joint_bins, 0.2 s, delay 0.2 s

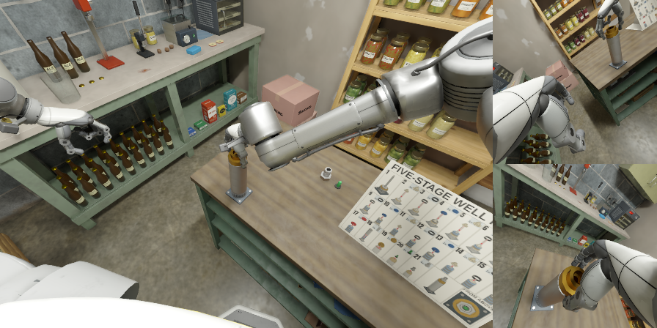R joints 100 20 -109 107 43 -45 94, 553 182 215, 0 -1 -100, 75 66 0, 65, tips 12 10 134, 26 92 136, 7 92 136, -11 43 71. L joints -32 86 28 107 109 -56 -30, 434 599 252, -4 -6 -100, -86 50 0, 37, tips 13 -14 128, 16 -88 129, 7 -47 80, -11 -43 71. Torso joints 873. Base. Camera 129 26 707, 62 18 -76, 28 -96 0

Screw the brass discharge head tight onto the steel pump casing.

138 125 115 122 141 158 102 136 128 129 128 128 127 128 128 126 128 128 128 128 128 128 128 128 128 128 128 92 128 128 128 128 128 128 128 128 128 128 128 128 128 128 128 128
